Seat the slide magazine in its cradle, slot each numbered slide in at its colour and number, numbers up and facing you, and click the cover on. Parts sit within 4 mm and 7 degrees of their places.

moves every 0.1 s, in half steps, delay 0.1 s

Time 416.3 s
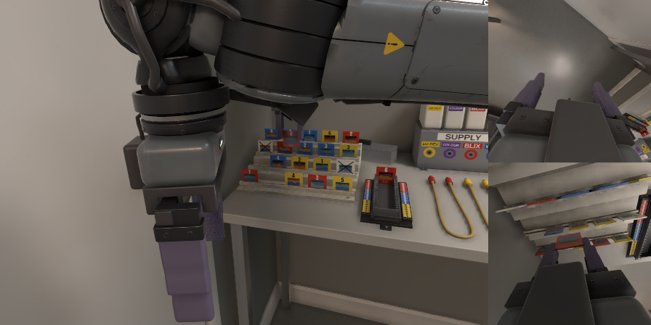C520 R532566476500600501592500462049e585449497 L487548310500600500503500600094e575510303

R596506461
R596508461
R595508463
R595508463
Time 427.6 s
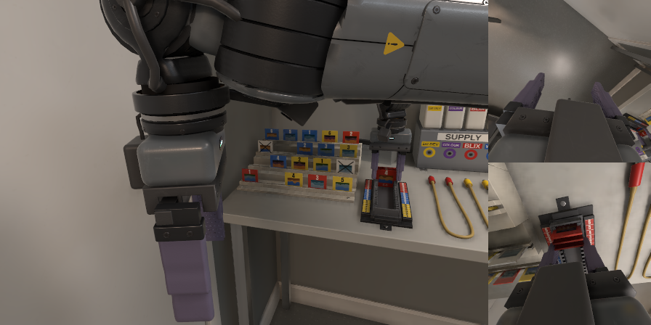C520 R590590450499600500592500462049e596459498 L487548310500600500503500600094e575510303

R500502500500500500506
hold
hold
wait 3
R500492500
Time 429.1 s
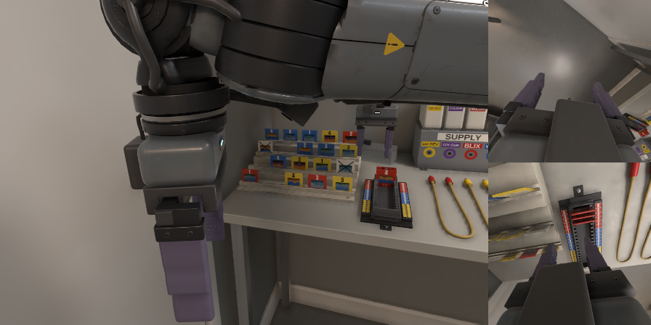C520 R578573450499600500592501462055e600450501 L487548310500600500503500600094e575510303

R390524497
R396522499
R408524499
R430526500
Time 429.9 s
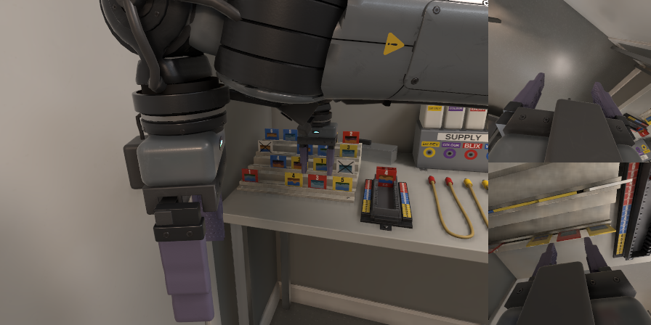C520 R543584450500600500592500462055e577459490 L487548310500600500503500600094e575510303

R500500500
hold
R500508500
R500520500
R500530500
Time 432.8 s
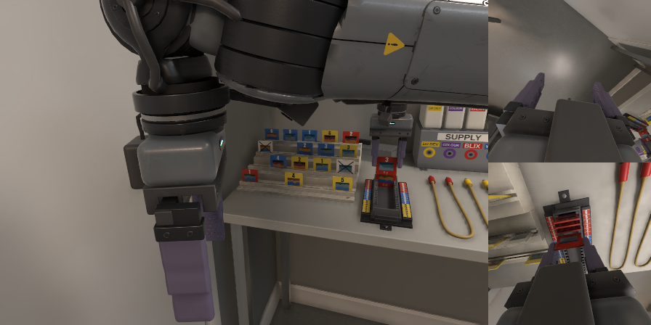C520 R589581448500600500593500463049e599454500 L487548310500600500503500600094e575510303

hold
R500500500
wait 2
R501502502
R501506502
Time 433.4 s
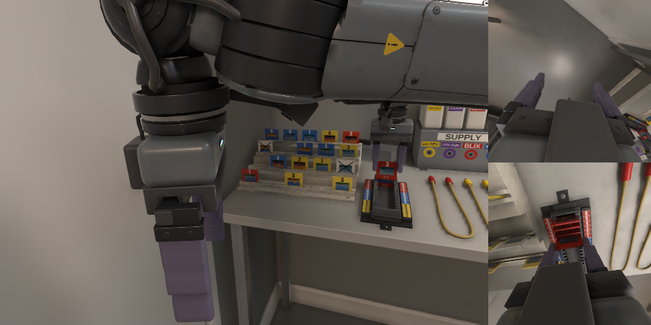C520 R589584448500600500593500463049e598455499 L487548310500600500503500600094e575510303

R500512500
R499518498
R499524498
R500524500
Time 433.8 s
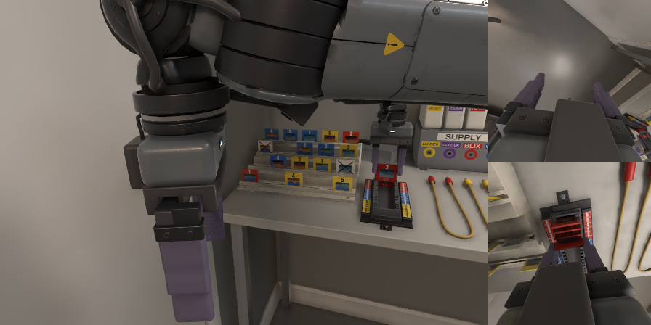C520 R589586448500600500593500463049e596457498 L487548310500600500503500600094e575510303

R500518500
R500512500
R500506500
hold
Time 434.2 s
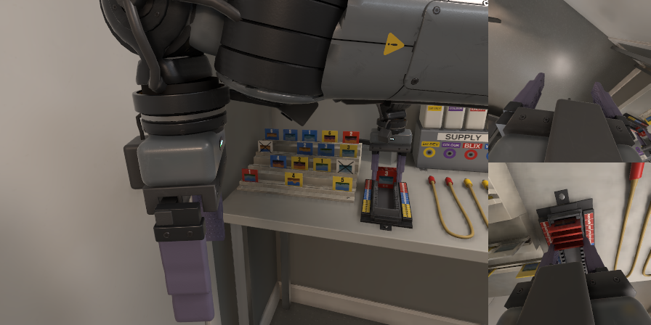C520 R589590448500600500593500463049e595460497 L487548310500600500503500600094e575510303

hold
hold
hold
R500500500500500500507
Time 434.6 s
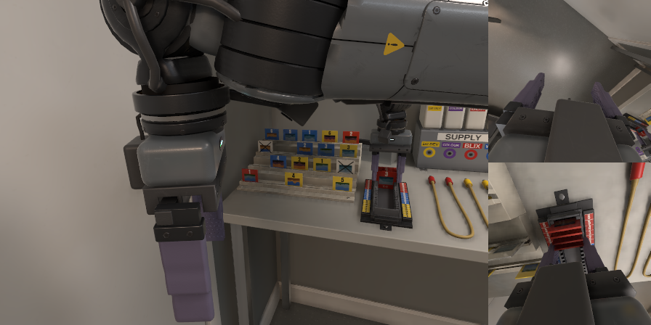C520 R589591448500600500593500463049e595460497 L487548310500600500503500600094e575510303

hold
hold
hold
hold
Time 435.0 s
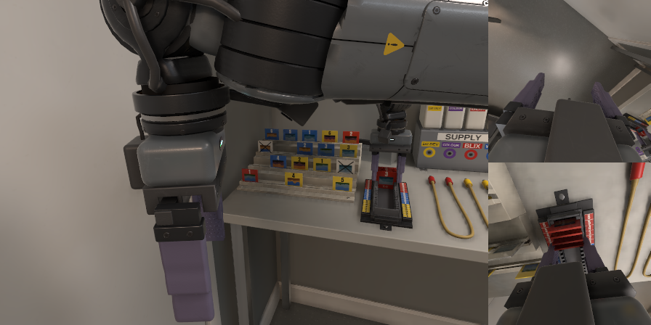C520 R589591448500600500593500463056e595460497 L487548310500600500503500600094e575510303

R500492500
R500478500
R499456504
R497434510
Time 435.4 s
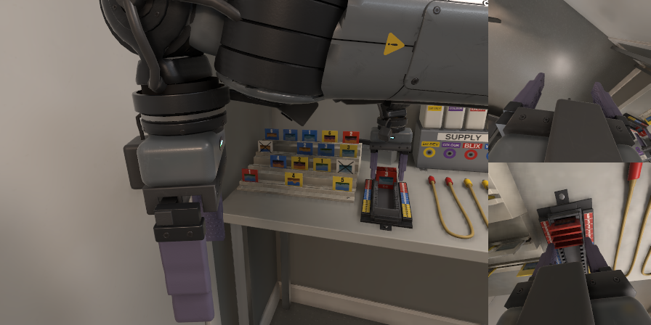C520 R589588448500600500593500463056e596459498 L487548310500600500503500600094e575510303

R496424529
R491426552
R486442573
R483462587
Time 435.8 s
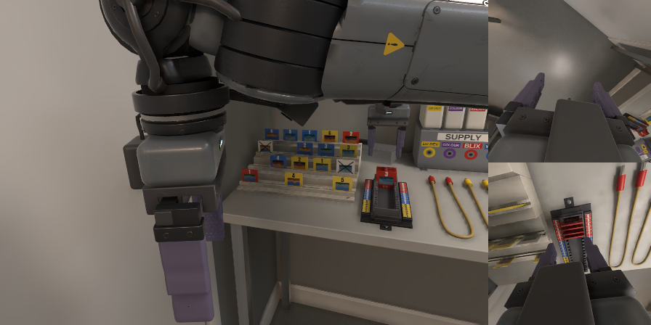C520 R588573454500600500593500463056e607445502 L487548310500600500503500600094e575510303

R483472595
R482476598
R480476597500502500500
R481478594
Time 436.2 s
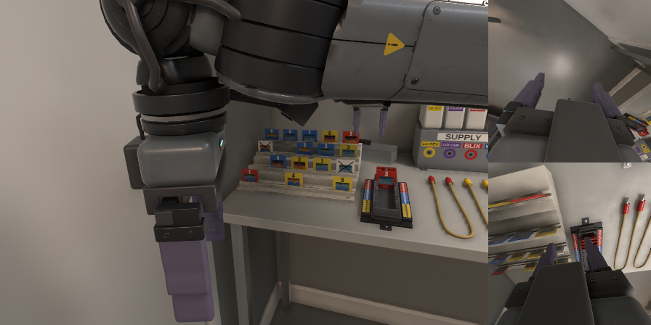C520 R584565475500600500593500463056e620435503 L487548310500600500503500600094e575510303

R484492586
R488512572
R492524543
R495526517
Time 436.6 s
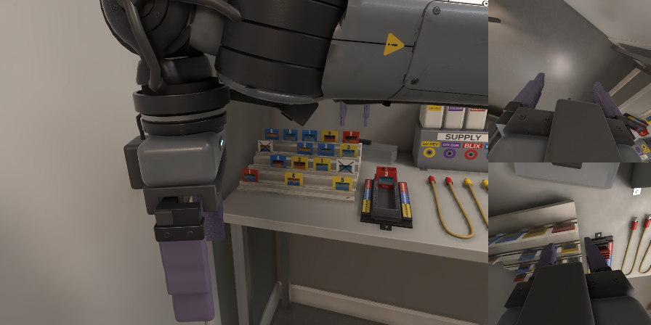C520 R581564494500600499592500462056e623432503 L487548310500600500503500600094e575510303

R499518504
hold
R500500500
hold
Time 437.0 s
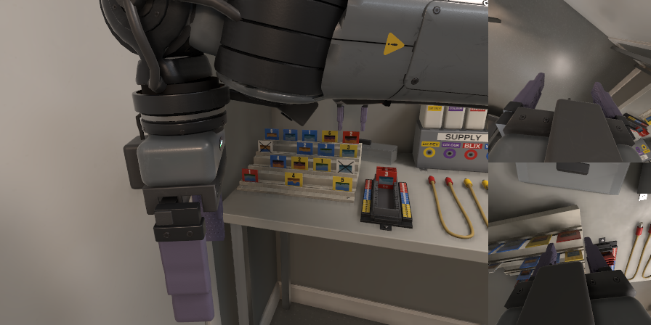C520 R580568496500600500592500462056e620434503 L487548310500600500503500600094e575510303

hold
R500510500
R500524500
R499532498
R497530499
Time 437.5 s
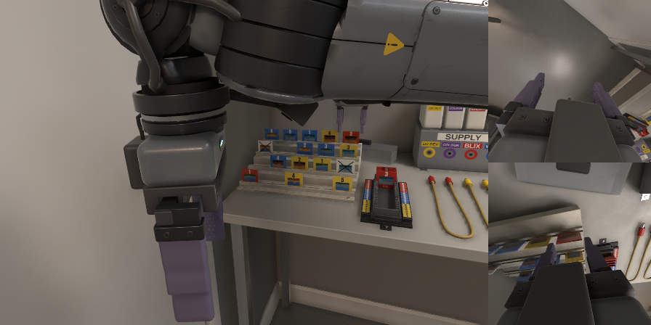C520 R580570496500600500592500462056e618436503 L487548310500600500503500600094e575510303

R500520500
hold
hold
R498500501502500499491
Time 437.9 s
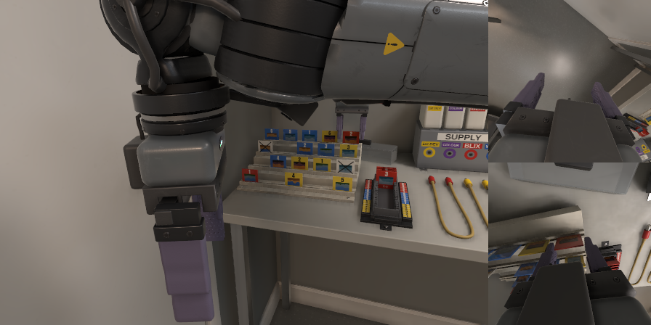C520 R580575496500600500592500462056e615438503 L487548310500600500503500600094e575510303

hold
R500500500
hold
hold
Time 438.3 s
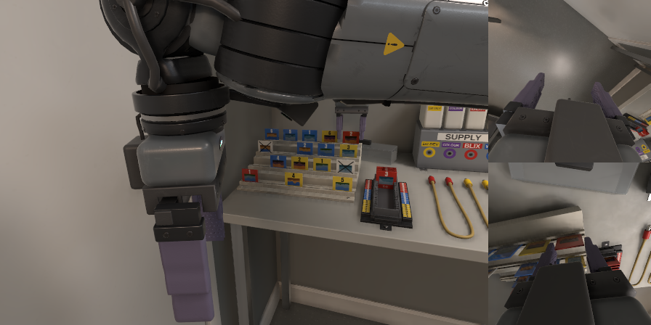C520 R580575496500600500592500462056e615439503 L487548310500600500503500600094e575510303

hold
hold
R500490500
R499476498
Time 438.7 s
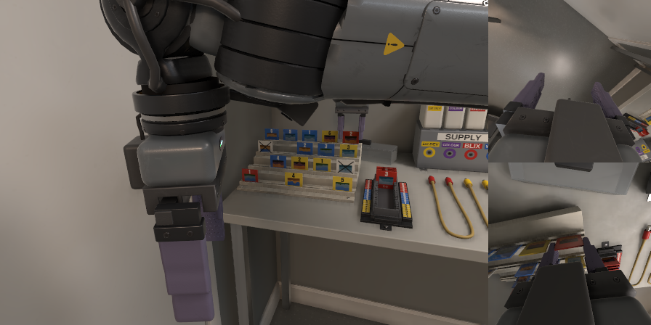C520 R580574496500600500592500462049e615438503 L487548310500600500503500600094e575510303

R501452491
R503434480e552470498 Le499500498
R508446452
R513474419
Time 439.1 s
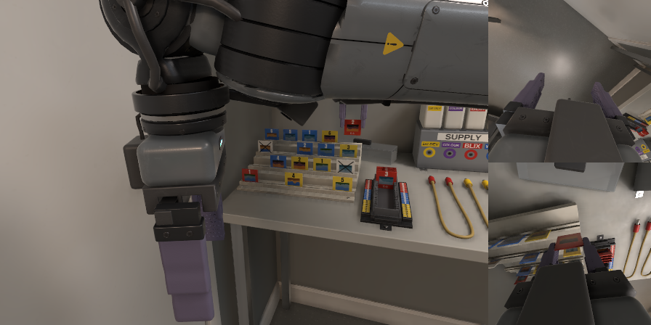C520 R580563493500600501592501462049e622433503 L487548310500600500503500600094e575510303

R515500401
R516518398
R516526398
R516526398
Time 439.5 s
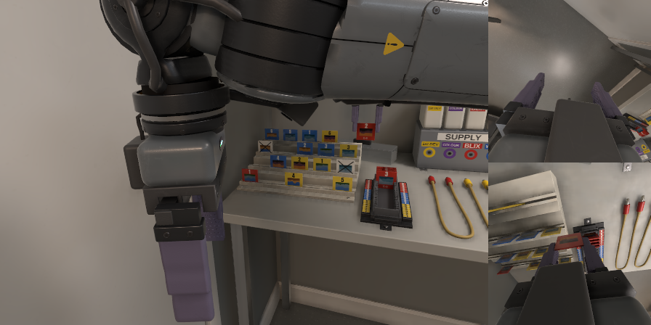C520 R584564471500600501592500462049e621435503 L487548310500600500503500600094e575510303

R515532401
R515540405
R511554426e426562484
R508568452e433560480
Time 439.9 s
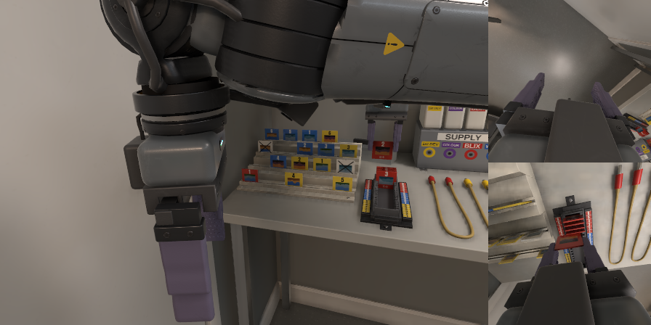C520 R587572450500600500592500462049e607446502 L487548310500600500503500600094e575510303

R503558478e453546481
R503538490
R500520500
hold
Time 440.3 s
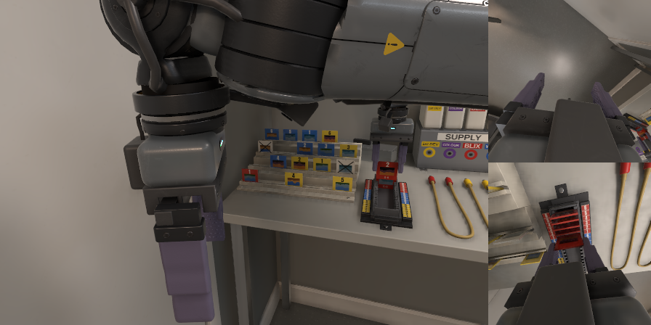C520 R588583445500600501592500462049e596456498 L487548310500600500503500600094e575510303

hold
R500500500
R500504500
R501512502
R500520500
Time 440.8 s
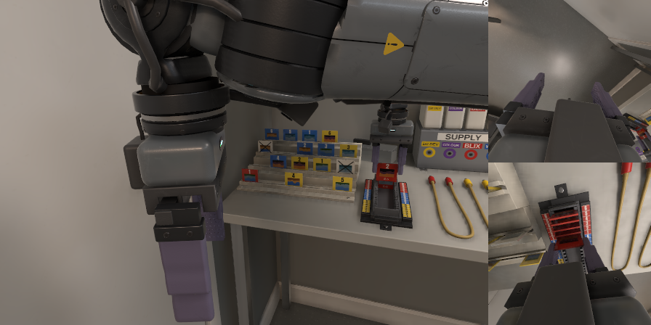C520 R588584445500600500592500462049e595457498 L487548310500600500503500600094e575510303

R500524500
R500524500
R500518500
R499512498
